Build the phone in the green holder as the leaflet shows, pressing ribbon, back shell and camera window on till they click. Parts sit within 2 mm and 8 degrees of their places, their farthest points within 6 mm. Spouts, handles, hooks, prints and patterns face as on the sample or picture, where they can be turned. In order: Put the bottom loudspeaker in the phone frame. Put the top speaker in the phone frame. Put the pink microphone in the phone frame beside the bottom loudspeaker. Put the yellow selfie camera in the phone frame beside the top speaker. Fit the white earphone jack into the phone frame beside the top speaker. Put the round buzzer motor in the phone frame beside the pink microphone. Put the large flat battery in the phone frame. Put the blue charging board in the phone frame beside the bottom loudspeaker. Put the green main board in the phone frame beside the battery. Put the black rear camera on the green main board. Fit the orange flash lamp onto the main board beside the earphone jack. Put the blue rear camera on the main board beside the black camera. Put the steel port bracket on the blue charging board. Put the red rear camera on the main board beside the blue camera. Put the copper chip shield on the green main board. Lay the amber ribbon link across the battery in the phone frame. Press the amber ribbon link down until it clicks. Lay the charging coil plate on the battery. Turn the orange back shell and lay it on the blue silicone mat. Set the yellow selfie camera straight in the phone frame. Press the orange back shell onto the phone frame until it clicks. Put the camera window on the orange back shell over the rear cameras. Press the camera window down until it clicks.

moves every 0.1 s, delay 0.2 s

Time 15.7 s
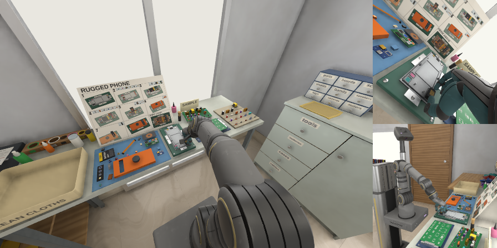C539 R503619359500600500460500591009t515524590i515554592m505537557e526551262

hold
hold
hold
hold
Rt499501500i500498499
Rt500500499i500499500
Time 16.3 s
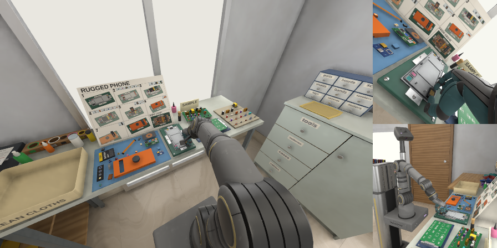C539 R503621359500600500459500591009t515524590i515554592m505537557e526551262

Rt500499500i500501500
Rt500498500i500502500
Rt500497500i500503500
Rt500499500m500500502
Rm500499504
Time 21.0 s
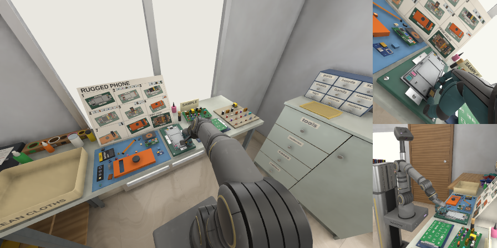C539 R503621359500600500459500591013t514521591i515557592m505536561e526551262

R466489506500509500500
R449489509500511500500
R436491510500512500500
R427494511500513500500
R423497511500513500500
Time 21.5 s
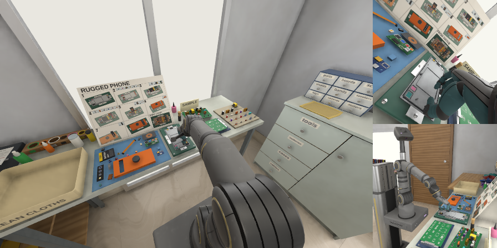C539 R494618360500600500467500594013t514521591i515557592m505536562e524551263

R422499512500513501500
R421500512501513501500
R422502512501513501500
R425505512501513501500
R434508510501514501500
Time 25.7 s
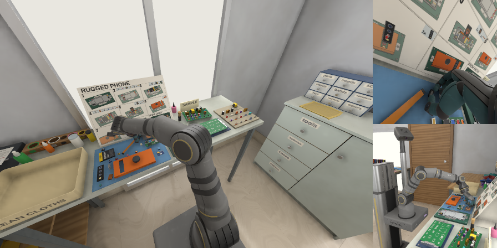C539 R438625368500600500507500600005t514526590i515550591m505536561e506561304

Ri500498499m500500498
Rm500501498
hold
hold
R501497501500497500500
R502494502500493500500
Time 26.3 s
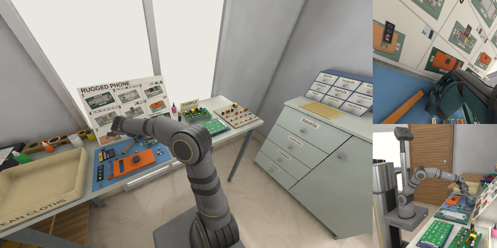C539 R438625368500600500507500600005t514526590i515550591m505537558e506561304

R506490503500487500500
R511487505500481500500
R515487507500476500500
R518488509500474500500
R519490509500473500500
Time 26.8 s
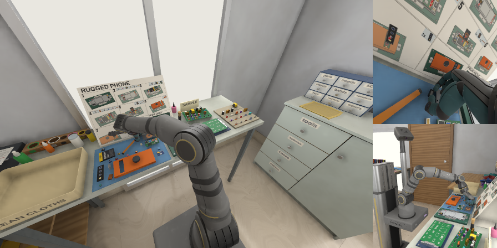C539 R440622369500600500493500600005t514526590i515550591m505537557e511559301

R520492510500473500500
R520493510500473500500
R521494510500473500500
R521495510500473500500e526502507
R521496510499473500500
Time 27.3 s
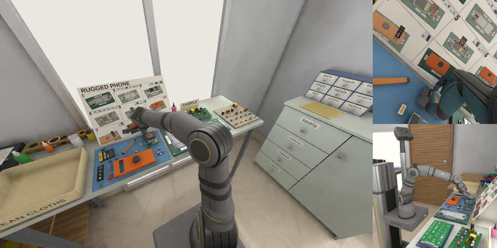C539 R446619372500600500461500592005t514526590i515550591m505537557e518556299

R521497511499473500500
R520497511500473501500
R521497511500473501500
R521498510500473501500
R521498510500473500500
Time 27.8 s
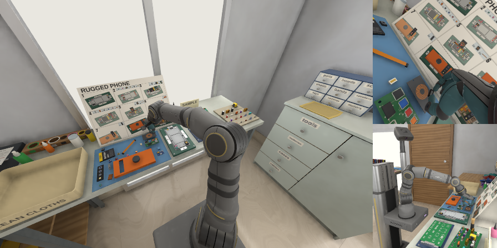C539 R455617376500600500429500570005t514526590i515550591m505537557e530559305

R521499510500473500500
R521499510500473500500
R521500510500473500500
R521500510500473500500
R521501510500473500500
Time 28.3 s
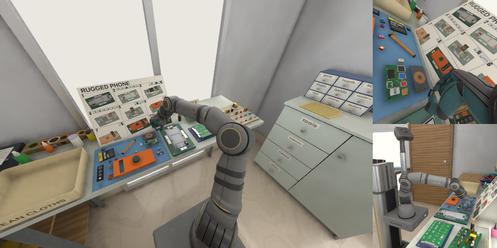C539 R462616379500600500410500544005t514526590i515550591m505537557e539566312

R521501510500473500500
R521502510500473500500
R520503510500474500500
R520503510500474500500
R520504510500474500500
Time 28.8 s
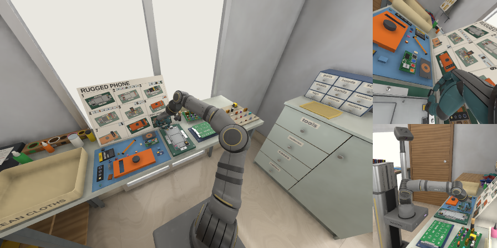C539 R471617384500600500400500505005t514526590i515550591m505537557e542578323

R519506509500474500500
R516507508500476500500
R511508505499480499500
R507505503499487499500
R503503501
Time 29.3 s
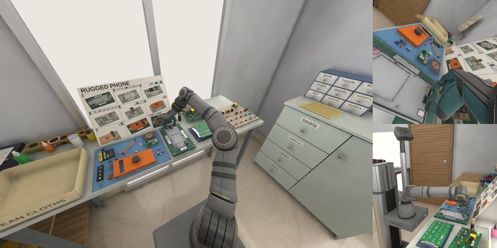C539 R478619387499600500404499471005t514526590i515550591m505537557e536587330

hold
hold
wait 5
R500501500501501500500
R499503500
R500504500
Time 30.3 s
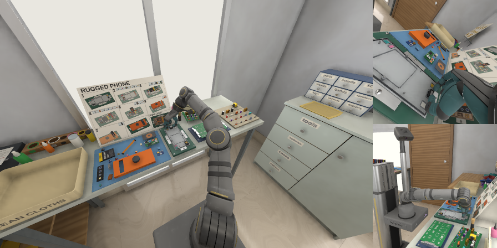C539 R479620388500600499407500463005t514526590i515550591m505537557e534588331

hold
R500502500
R500501500
hold
hold
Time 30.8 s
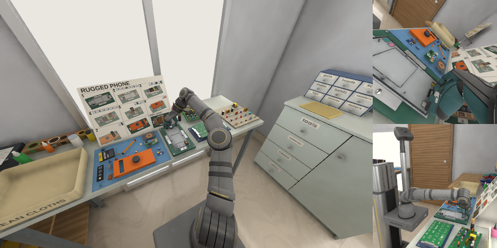C539 R479621388500600500407500464005t514526590i515550591m505537557e535588331

hold
Ri500499500
Rt500500501i500499500
Rt500499500i500501500
Rt500498500i500502500
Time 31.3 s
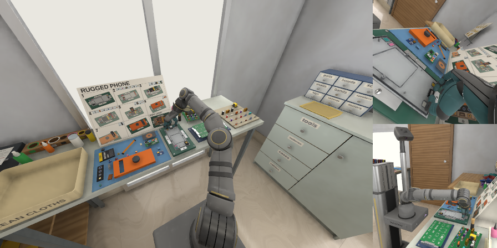C539 R479621388500600500407500464005t514526590i515550591m505537557e535588331

Ri500503500
Rt500499500i499503500m500500502
Rm500500504
hold
Ri500501500m500500502
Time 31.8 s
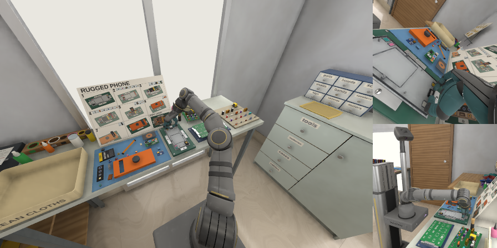C539 R479621388500600500407500464008t514524590i515553591m505537558e535588331

Rm500500501
Rm500500501
hold
Rm500500501
R497498497
R493496493500499500500
R483494484500496500500e502496497
R474493475500494500500e502494496
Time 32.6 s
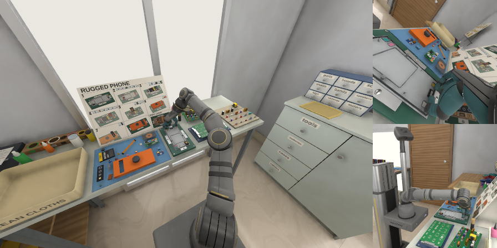C539 R478621387500600500407500464009t514524591i515555592m505537562e535587330

R462494465500492501500
R452497456499490501500t504506497
R444501449499489501500t507512493
R511501512501503499500t505506495i500501500 B500500499
Rt501500499
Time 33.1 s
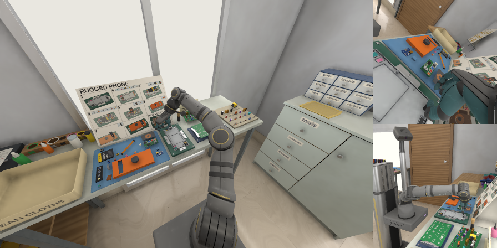C539 R464619375500600501411501454010t514523591i515555592m505537562e533584328

R539495535t499498501
hold
hold
R501500498
R501500496499499500500
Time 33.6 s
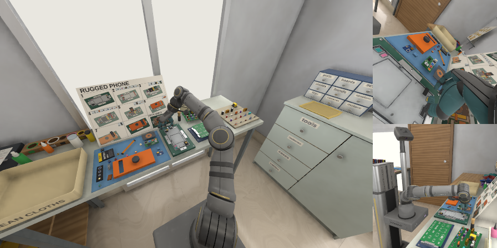C539 R474617382501600502408502460010t514523590i515556592m505537562e535585329

R501501494498498501500
R501502495498497501500
hold
hold
hold
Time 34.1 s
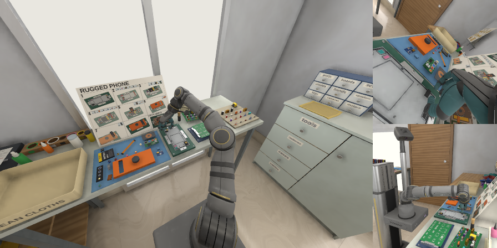C539 R474618381500600501409500458010t514523590i515556592m505537562e536585329

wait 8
R499500499
hold
hold
hold
hold
R500504500
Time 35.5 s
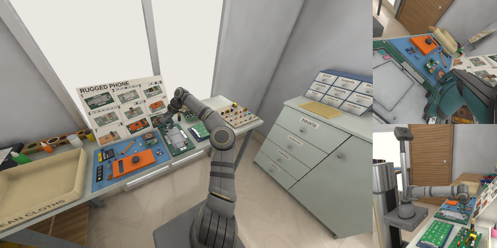C539 R474618380500600500410500457010t514523590i515556592m505537562e536585329

R499509499500499500500
R499511499
R500509499
R500506500
hold
hold
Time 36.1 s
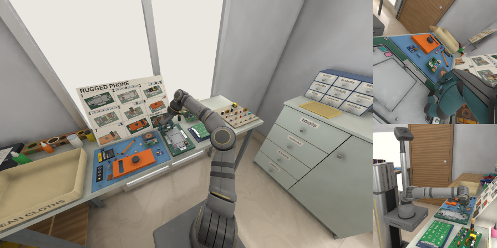C539 R474621380500600500410500456010t514523590i515556592m505537562e537585329

hold
R500499500
hold
Rt500505500i500495500
hold
Ri500495500
Ri500495500
Rt500498499i500498499
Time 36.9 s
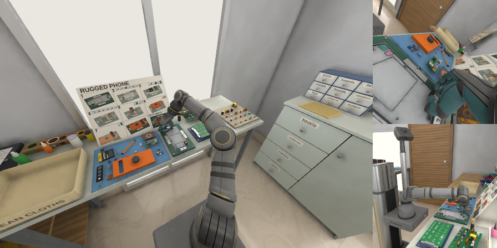C539 R473621380500600500410500456006t514526590i515552592m505537562e537586329

Rt500499499m500500498
Rt501502498i501497498m500500497
Rt501503499
Rm500500497
hold
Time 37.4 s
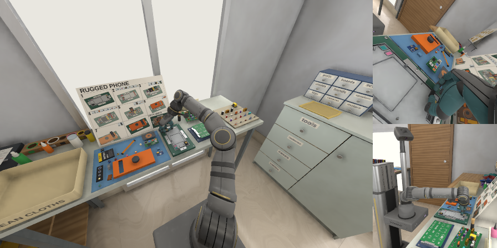C539 R474621380500600500410500456006t514525590i515550591m505537561e537586329

hold
R500498500
R500496500
R500492498500503500500
R500490494500506500500
R500490487500513500500e521487487
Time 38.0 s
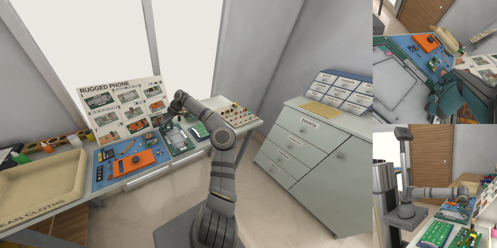C539 R474621380500600500410500456005t515526590i515550592m505537558e537585329

R500493481500519500500e530481479
R500495476500523500500
R501497474500525500500
R500498473500526500500
R500499473499526501500
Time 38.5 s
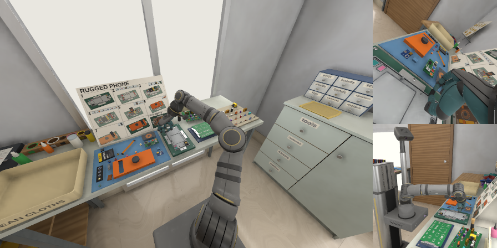C539 R470617375500600501403501476005t515526590i515550592m505537558e543577322

R500500473500526501500
R500501473499526501500
R500501473500526500500
R500501473499525500500
R500501473500525500500
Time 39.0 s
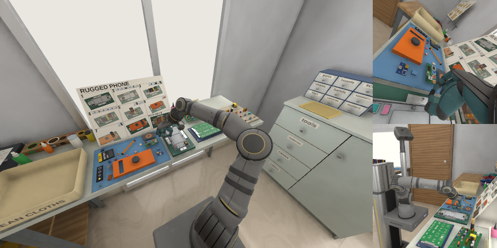C539 R473618365500600501400500507005t515526590i515550592m505537558e553569308

R500502473499525500500
R500503473500526500500
R500504473499526500500
R500504474499526500500
R500505474499525500500
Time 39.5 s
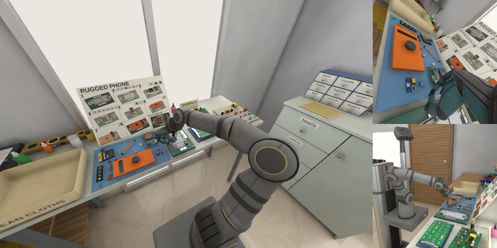C539 R473618353500600500410500544005t515526590i515550592m505537558e551557286

R500506474499525500500
R500507474500525500500e496497469
R500508475500526500500e502501478
R500510477500525500500e509504491
R499510483500523500500e509505500
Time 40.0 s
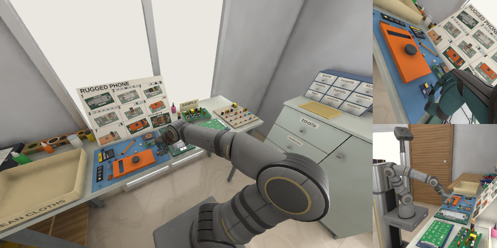C539 R474620344500600500428500569005t515526590i515550592m505537558e548555274

R499509490500519500500e507503506
R499507496500513500500e503502507
R500505499e502501506
R500503500e502501504
R500502500e501500502
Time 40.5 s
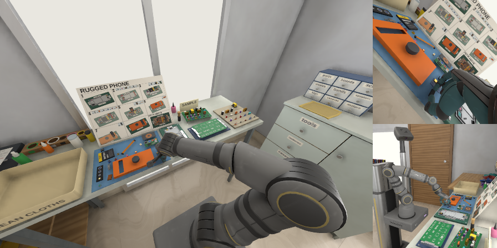C539 R473624337500600500451500587005t515526590i515550592m505537558e551556273

Re501500501
hold
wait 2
Rt500501500i500499500
Rt501500500i500499500
Rt500499500i500501500
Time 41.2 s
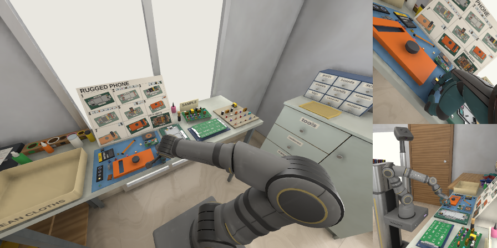C539 R473625337500600500453500588005t515526590i515550592m505537558e551556274

Rt500498500i500502500
Rt500497500i500503500
Rt499498500i499504500m500500501
Rm500500503
Rm500500504
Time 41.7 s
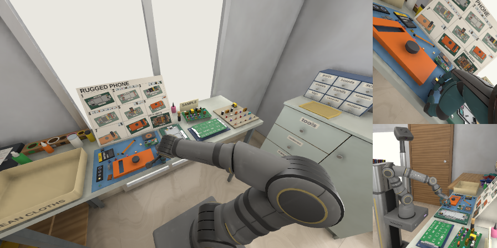C539 R473625337500600500453500588009t515523590i515553592m505537558e551556274

Ri500501500
Ri500501500m500500502
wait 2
R500496501
R500491501e507503504
R502485501e513506507
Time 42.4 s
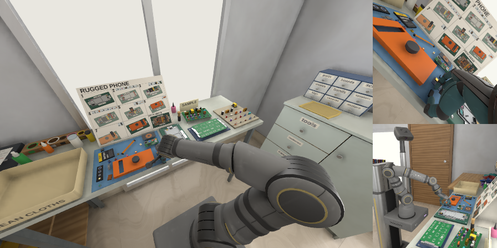C539 R473625337500600500453500588011t514523590i515556592m505537562e551556274

R504481501e518509509
R504484501e515508508
hold
hold
hold
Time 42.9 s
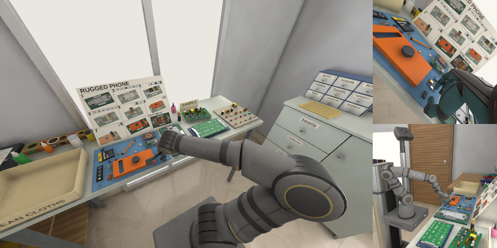C539 R474619337500600500453500588011t514523590i515556592m505537562e556558276

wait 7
R500500501
hold
hold
R499499501499500502500
R499499501497500505500e509506506
R498499501494499511500e519513511
R499500500491499516500
R499501500489498519500
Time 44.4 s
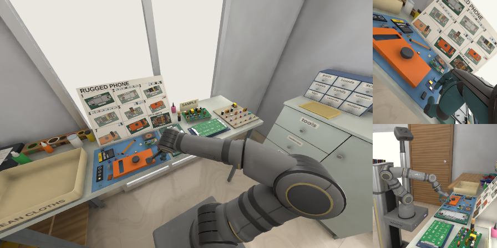C539 R474618337496600497453500588011t514523590i515556592m505537562e558560278

R499502500488498520500
R499503501488498521500
R499503501488498521500
R499504501488498521500
R500505501488498521500
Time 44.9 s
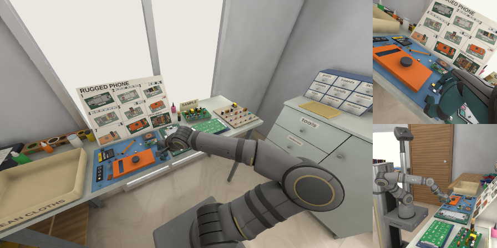C539 R473619336473595484450501587011t514523590i515556592m505537562e567567282

R500505501488498521500e524531511
R501506501489498521500
R501506501490498518500
R500506501492499515500
R500504501494499510500
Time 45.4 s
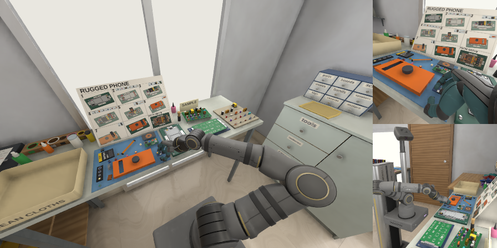C539 R472620336449580468448500585011t514523590i515556592m505537562e576579287

hold
hold
hold
hold
hold
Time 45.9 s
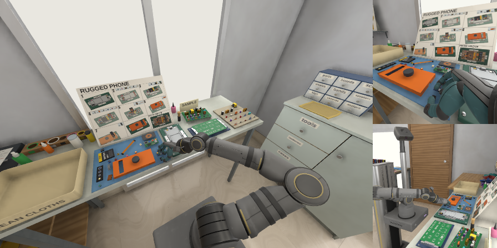C539 R472621336441571463447500585011t514523590i515556592m505537562e581587289

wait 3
R500504500
R500508500
R500510500
R500509500
hold
R500503501
hold
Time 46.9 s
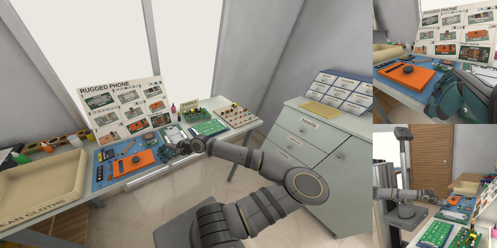C539 R472624336441571463447500585011t514523590i515556592m505537562e581587289

hold
hold
Rt500505500i500495500
hold
Ri500495500
